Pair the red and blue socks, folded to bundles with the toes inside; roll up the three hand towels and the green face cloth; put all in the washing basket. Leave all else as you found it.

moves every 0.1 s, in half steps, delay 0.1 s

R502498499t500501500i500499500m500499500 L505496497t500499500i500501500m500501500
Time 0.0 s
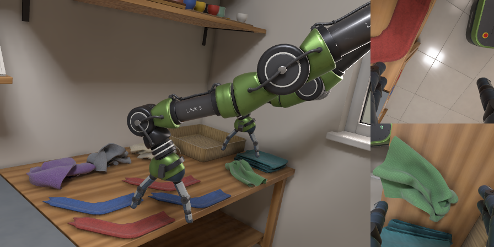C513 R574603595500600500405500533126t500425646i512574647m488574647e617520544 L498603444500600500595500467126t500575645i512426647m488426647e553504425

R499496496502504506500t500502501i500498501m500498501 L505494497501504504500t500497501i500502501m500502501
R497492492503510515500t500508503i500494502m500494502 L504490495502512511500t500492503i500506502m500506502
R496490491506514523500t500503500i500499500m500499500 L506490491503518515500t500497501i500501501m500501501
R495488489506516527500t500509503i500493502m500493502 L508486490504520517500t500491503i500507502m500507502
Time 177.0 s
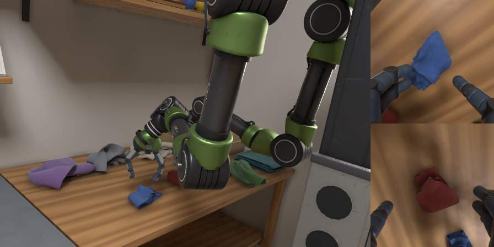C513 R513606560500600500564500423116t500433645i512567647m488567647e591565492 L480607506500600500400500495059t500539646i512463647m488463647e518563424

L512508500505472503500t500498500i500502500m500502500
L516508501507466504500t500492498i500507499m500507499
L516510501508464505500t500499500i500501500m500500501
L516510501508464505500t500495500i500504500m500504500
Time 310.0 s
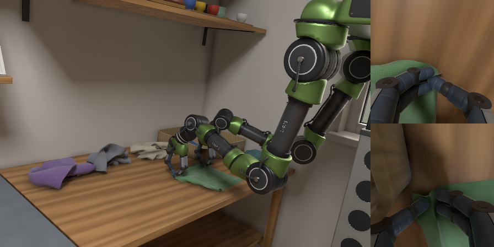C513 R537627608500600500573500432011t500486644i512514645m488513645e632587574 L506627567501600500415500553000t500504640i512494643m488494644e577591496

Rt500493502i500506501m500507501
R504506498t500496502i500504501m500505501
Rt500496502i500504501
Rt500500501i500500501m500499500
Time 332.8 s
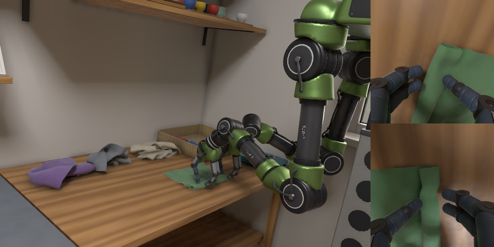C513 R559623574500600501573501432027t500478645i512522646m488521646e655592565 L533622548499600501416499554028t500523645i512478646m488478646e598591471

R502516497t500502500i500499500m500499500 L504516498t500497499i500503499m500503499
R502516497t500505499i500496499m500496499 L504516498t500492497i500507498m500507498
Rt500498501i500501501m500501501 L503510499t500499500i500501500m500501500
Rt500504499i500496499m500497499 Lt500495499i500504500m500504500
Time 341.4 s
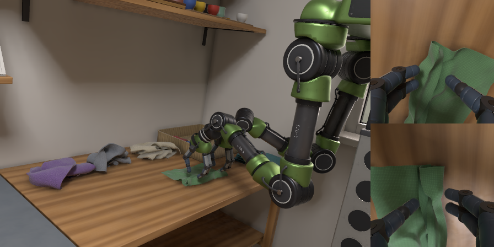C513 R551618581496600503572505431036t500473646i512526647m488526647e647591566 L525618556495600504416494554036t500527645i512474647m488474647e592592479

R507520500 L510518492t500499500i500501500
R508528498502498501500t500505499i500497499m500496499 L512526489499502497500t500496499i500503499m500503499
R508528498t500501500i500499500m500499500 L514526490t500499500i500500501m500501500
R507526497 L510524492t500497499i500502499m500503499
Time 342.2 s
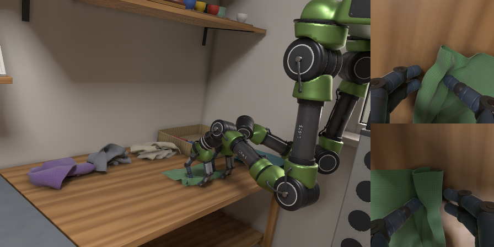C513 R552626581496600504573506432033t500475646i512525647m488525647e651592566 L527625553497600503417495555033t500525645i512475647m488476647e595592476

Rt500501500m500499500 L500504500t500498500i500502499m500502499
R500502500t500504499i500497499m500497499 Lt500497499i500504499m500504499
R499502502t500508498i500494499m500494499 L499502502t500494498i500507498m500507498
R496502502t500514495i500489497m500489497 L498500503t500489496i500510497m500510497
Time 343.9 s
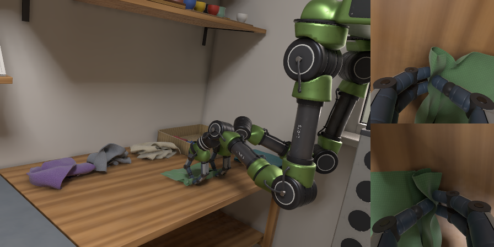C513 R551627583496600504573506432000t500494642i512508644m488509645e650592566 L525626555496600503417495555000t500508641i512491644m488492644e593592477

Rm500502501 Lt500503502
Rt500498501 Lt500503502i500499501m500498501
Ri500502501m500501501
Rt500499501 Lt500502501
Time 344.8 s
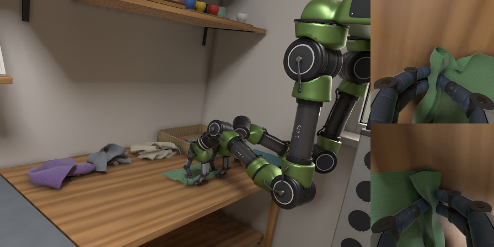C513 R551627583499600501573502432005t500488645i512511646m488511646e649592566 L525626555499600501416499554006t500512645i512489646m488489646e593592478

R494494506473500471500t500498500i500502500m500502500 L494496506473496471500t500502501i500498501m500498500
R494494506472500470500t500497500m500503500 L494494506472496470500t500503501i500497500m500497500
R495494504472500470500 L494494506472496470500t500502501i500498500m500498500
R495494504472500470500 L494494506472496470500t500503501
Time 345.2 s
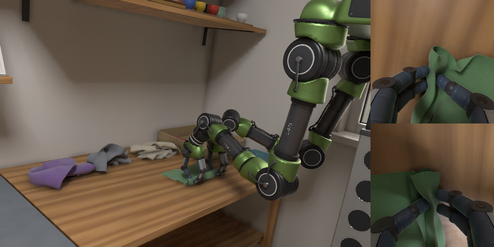C513 R550626583516598485571478433009t500487645i512513646m488513646e638589569 L525626556516598485417521551009t500513645i512487646m488487647e584592489

R494494506474500469500 L496496507473496471500
R494494506473500468500 L496496507473498471500
R495494504473500471500 L497496505472498473500
R498494503480500480500 L498496503480498480500t500502501
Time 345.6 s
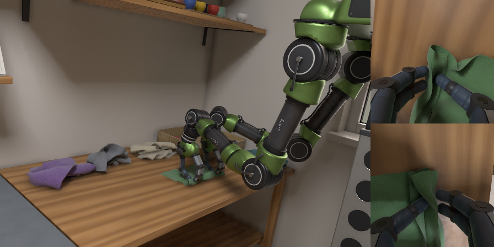C513 R549625584534589470565455439011t500486645i512513646m488514646e626585573 L524625557533589470422544544010t500514645i512486646m488486647e574590501

Lt500502501
hold
hold
L501498498
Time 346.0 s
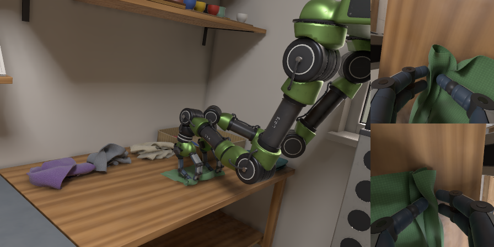C513 R549625584539584464562446442011t500486645i512513646m488514646e621582575 L524625557539585464424552540011t500515646i512486646m488486647e570588506

hold
hold
hold
R500498500
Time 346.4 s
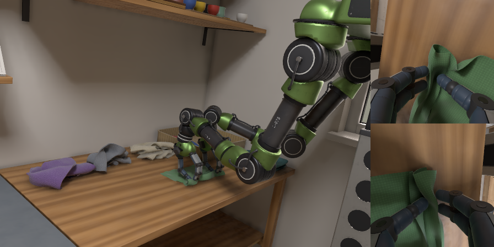C513 R549624584539585464562447442011t500486645i512513646m488514646e621582575 L524625557539585464424552540012t500515646i512486646m488486647e570588506

L500500500
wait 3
R497496505503500502500t500498500i500502500m500502500 L498496503503500502500t500502499i500498500m500498500
R493494507506500506500t500496500i500504500m500504500 L495492508506500506500t500505499i500496500m500496500
R491492511509500508500m500503500 L491490511507500507500
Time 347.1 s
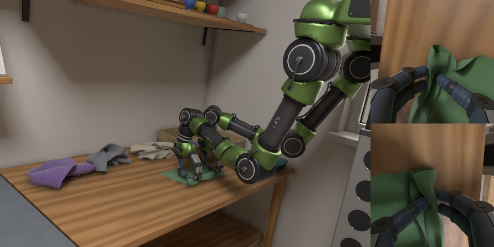C513 R548624584539585464562447442011t500485645i512514646m488514646e621582575 L523625557539585465424551540012t500515646i512486646m488486647e570588506

R491492511509500508500t500496500i500504500m500504500 L491490511508500510500t500504500i500496500m500496500
R491494511511500512500 L491492511511500512500
R488494511512500515500t500497500i500503500m500503500 L491494511515502514500t500502500i500497500m500497500
R488496511515500517500 L488494511516502515500
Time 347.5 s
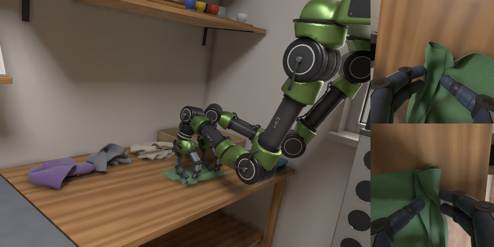C513 R546623587535589469564453439020t500481645i512518646m488518646e621582575 L521623559534589469422545543021t500520645i512482646m488482647e570588505

R488496511515500517500t500497500i500504500m500503500 L488496511515502517500t500503500i500497500m500497500
R489498510515500517500 L488498511515502517500
R491498511515500517500t500496500i500504500m500504500 L491498511515504517500t500503500i500496500m500496500
R491496511517500518500 L491496511515504517500
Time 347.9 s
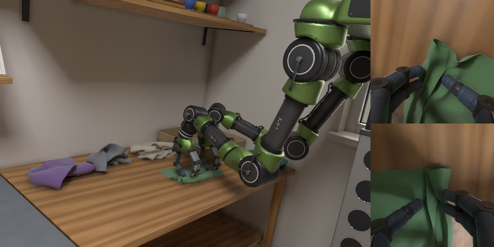C513 R544623589527593476568464436026t500478645i512521646m488521646e624584573 L519623561527593476419535547026t500522645i512479646m488479647e573589503

R492494509517500518500 L492494509517502518500t500502500
R494488506517500518500 L494488506517502518500
R498480503516500520500t500499500i500501500m500501500 L499480502517500518500t500502500i500499500m500499500
R503476499516500520500m500501500 L503476499519500519500i500499500m500499500
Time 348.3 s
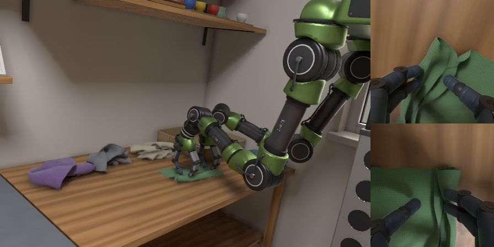C513 R541622591515598487571480433032t500475645i512524646m488524646e628586572 L517622563515598486417520551032t500525645i512476646m488476647e576590499

R506474494518500521500t500498500i500502500m500502500 L507474497519500519500t500502500i500498500m500498500
R514480490519500519500m500502500 L514480490519502519500i500498500m500498500
R520486484519500519500t500497500i500503500m500503500 L518486483516502520500t500502500i500497500m500497500
R525492480517500518500 L523492479516502520500
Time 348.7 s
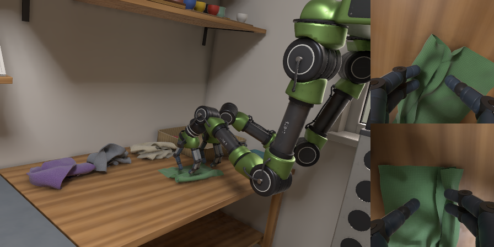C513 R542618590504600497573495432035t500473645i512525646m488526647e634588569 L517618563504600497415505553036t500527645i512474647m488474647e581592493

R525494480515500517500 L523494479516502520500
R517496485510500514500 L520496484513502513500
hold
R504500498 L504500498
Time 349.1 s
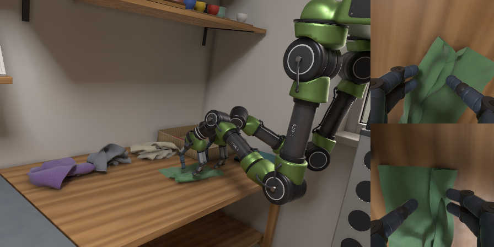C513 R545617587493600506573509432040t500471645i512528646m488528647e643591567 L520617560493600506416491554039t500528645i512472647m488472647e589593483

hold
hold
hold
hold
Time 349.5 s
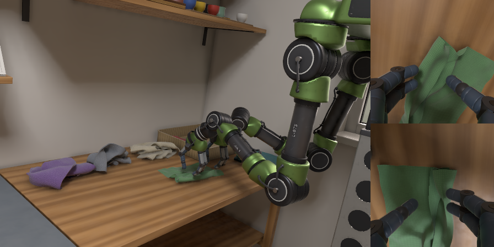C513 R545617587492599507573510432040t500471645i512528646m488528647e644591567 L520617560492599507417490554039t500529645i512472647m488472647e590593482

hold
L504498498
R501500498
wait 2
R503498499
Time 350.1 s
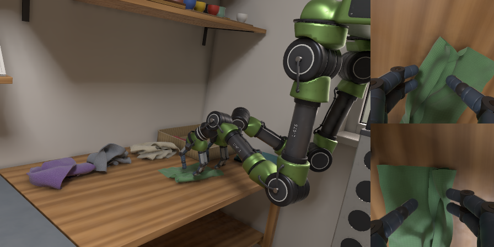C513 R545617587492599507573510432040t500471645i512528646m488528647e644591567 L521617560492599507417490554039t500529645i512472647m488472647e590593482

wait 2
R492502521499504497500t500502500i500499500m500498500 L473502520497500498500t500498500i500502500m500502500
R479506544496506495500t500506499i500497500m500496499 L443506542494500494500t500495499i500504499m500505499
R470510562494508491500t500502500i500499500m500498500 L418508557493498493500t500499500i500502500m500502500
R467510567491510492500t500507498i500494499m500494499 L415510559491498492500t500494499i500505499m500505499
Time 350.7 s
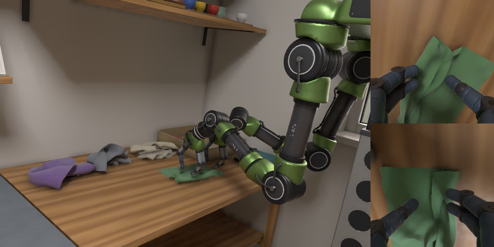C513 R544618590494600506571509431037t500473645i512527646m488526646e642590567 L517618562494600506416491554036t500527645i512474646m488474647e586592487

R469510563493510493500t500501500i500500501m500499500 L418512557491498492500t500499500i500501500m500501500
R473512557493510493500t500505499i500496499m500496499 L426512550493498493500t500495499i500504499m500504499
R481516545496508495500t500499502i500499501m500500501 L442514539t500500501i500500501m500501500
R487520532t500502500i500498500m500498500 L458518528t500496500i500503500m500504500
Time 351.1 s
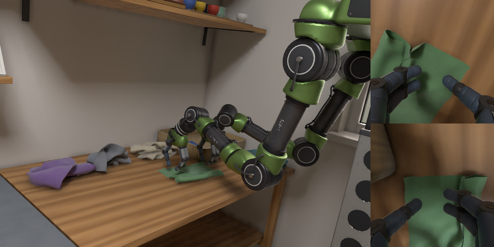C513 R538620601499600501568501426029t500477644i512524646m488523646e633588571 L502620573499600500415499553029t500523644i512477646m488477646e573590501

R491520518500504500500t500498501i500500501m500501501 L476520518500500500500t500502501i500499501m500499501
R496520510 L489518510
R500516504 L498516503
R502514501 L500514500
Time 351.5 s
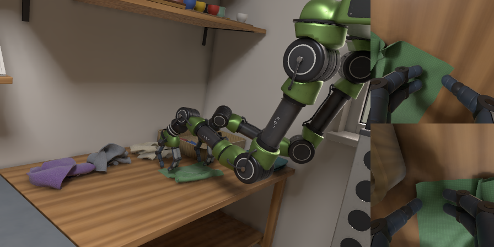C513 R536624606501600500566500424029t500477645i512523647m488523647e630586573 L496624577500600499415501553028t500523645i512477647m488478647e568588506

L501510498
R501504498
hold
hold
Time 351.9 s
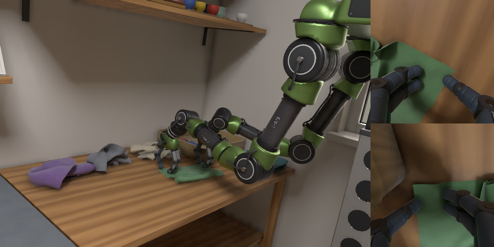C513 R536626606500600500565500424030t500476646i512523647m488523647e630587573 L496626577500600499415500553030t500524645i512477647m488477647e568588505

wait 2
R503502499 L503502499
R503506499 L503504499
R503508499 L503508499
R502508501t500501500i500499500m500499500 L503508499i500501500m500501500
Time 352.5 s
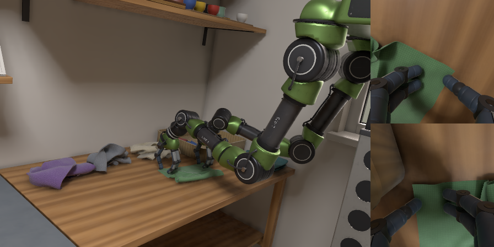C513 R536626606500600500565500424030t500476646i512523647m488523647e630587573 L496626577500600500415500553030t500524645i512477647m488477647e569588505

R503510499t500504499i500496499m500497499 L503510499t500496499i500504499m500503499
R503508499t500507498i500494499m500494499 Lt500493498i500506498m500506498
Rt500508497i500493498m500494498 Lt500490497i500508498m500508498
Rt500508498i500494499m500493499 L501506498t500490497i500508498m500508498
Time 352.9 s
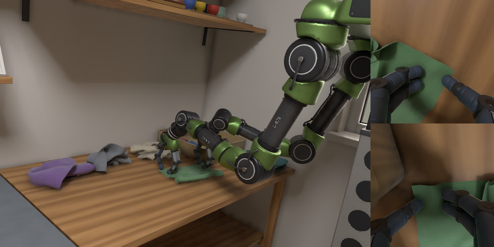C513 R536627606500600500565500424024t500479645i512520646m488521646e630587573 L496627577500600500415500553024t500521644i512480646m488480646e569588505

Rt500509497i500493498m500493498 Lt500489497i500509498m500509498
Rt500509497i500493498m500492498 Lt500490497i500508498m500509498
R503504499t500508497i500493498m500493498 L503504499i500506499
R503504499t500503500i500496500m500496500 L504504498t500498500i500503500m500503500
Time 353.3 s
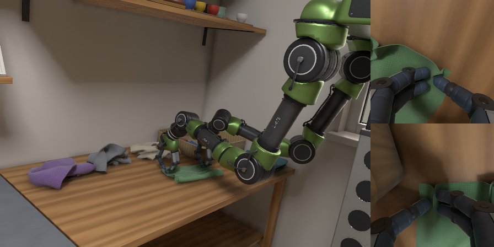C513 R536627606500600500565500424008t500488642i512513644m488513644e630587573 L496627577500600500415500553005t500510641i512488643m488488644e569588505

Rt500499501i500499501m500500501 L504504498t500502502i500500502m500500502
R503504499t500497503i500501502m500502502 Lt500504503i500498502m500497502
R503506499t500496502i500502502 Lt500504503i500497502m500496502
Rt500496502i500503502m500503502 L501508498t500504502m500496502
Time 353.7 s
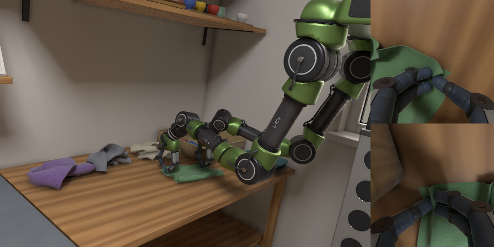C513 R536627606500600500565500424001t500491642i512509643m488509643e631587573 L496627576500600500415500553000t500508642i512492644m488493644e569588505

Rt500496502m500503502 Lt500504502i500497502
Rt500496502i500504502m500504502 L501508498t500505502i500497502m500497502
Rt500496502 Li500496502m500496502
Rt500494502i500505502m500505502 L503508499t500505502m500496502
R504508498t500498501i500502501m500502501 L504506498t500506503i500495503m500495503
R504506498t500501500i500499500m500499500 Lt500506504i500494503m500494503
Rt500505498i500497499m500496499 Lt500506504i500494503m500493503
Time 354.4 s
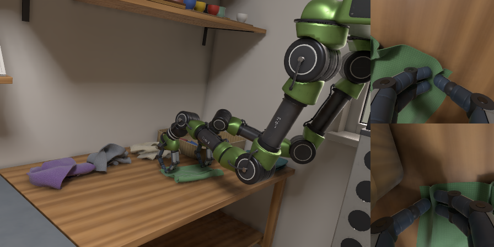C513 R536627606500600500565501424005t500489643i512510644m488510644e631587573 L496627577500600500415500553003t500511643i512490644m488491645e569588505

Rt500508497i500495498m500494498 Lt500504502i500496502m500496502
R504506498t500512495i500491497m500491497 Lt500498499i500502499m500503499
Rt500513494i500490496m500490496 Lt500493497i500507498m500507498
R503506499t500516492i500487495m500487495 L504508498t500488494i500510496m500511496
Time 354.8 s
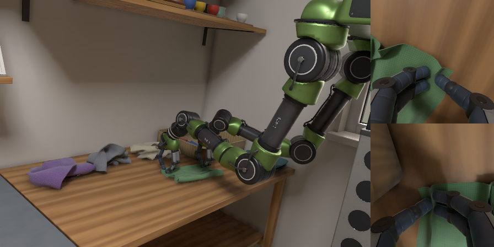C513 R536627605500600500565500424000t500492642i512508643m488508644e631587573 L497627576500600500415500553007t500512645i512488646m488488646e569588505

Rt500517491 Lt500484492i500513495m500513495
R504508498i500487495m500487494 L502504497t500482490i500515493m500514493
R504506498m500486494 L502504497i500516493
L502506497m500510495
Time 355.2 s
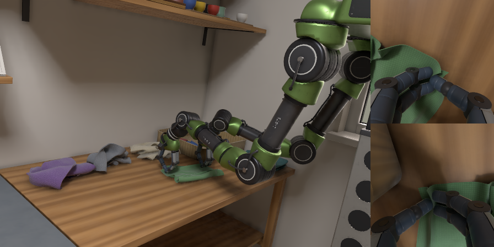C513 R537627605500600500565500424000t500493642i512508643m488507644e631587573 L497627576500600500415500553000t500505641i512492644m488498643e569588505

Ri500487494
Lt500484491
R503508499
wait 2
R507484497503498502500 L508484491503500502500
R509460494506496506500 L516460482507500507500
R510436492508494510500 L520438477510500511500i500516493
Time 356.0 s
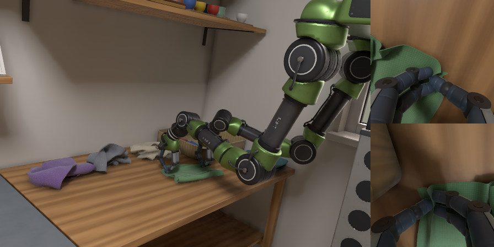C513 R537627605500600501566501424000t500492642i512507643m488507644e631587573 L497627576500600500415500553000t500504641i512493644m488499642e570588504

R508424491510494511500 L522426476510500511500m500510495
R507418493513494513500t500517491 L518418479513498513500
R502414494516494515500 L516414479515498517500
R496410495517494518500t500516491i500487494 L510410480517498518500i500516492
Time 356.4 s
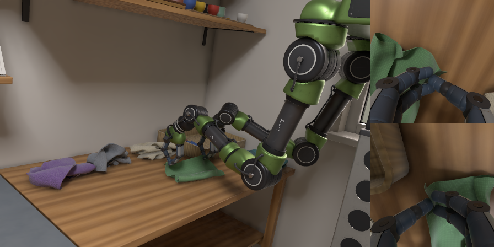C513 R538615604493600506568509427000t500494641i512507643m488507644e634588571 L500615572493600506416491553000t500504641i512493645m488499642e574590499

R495406497519494519500 L507406481519498519500
R494406498519494519500 L506406483519498519500
R493408500519496519500 L504406486518498521500
R488410504519496519500 L499408494516498520500
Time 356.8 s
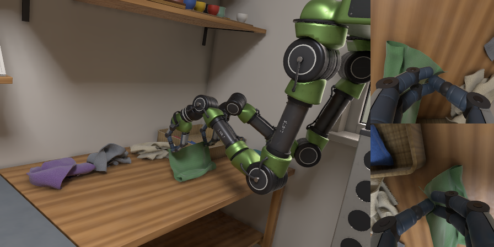C513 R536599604482597517569525431000t500494641i512506643m488507644e635588570 L501599569482597517417475550000t500504641i512493645m488499642e578591495

R485412509517498518500 L492412502515498517500
R480414513517498518500 L485416509515500517500
R478418517515498517500 L481418511515500517500
R478418517515498517500 L480418513515498517500
